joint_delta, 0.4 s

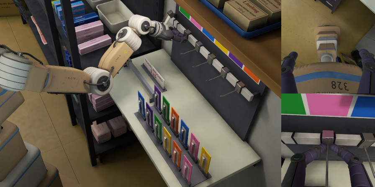R joints 47 27 -5 70 9 -64 111, 640 -578 271, 68 -50 -53, -59 -81 1, 5, tips 0 -11 146, 0 11 148. L joints 161 -15 -120 82 -35 73 -63, 284 -26 437, 0 0 -100, 0 -100 0, 126, tips 0 75 146, 0 -74 147. Torso joints 606. Base. Camera -442 -917 1124, 61 30 -73, 45 -89 1

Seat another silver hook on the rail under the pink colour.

R497499500499501504500495t500519489i500471482 L500501501501500500500500 B500500500
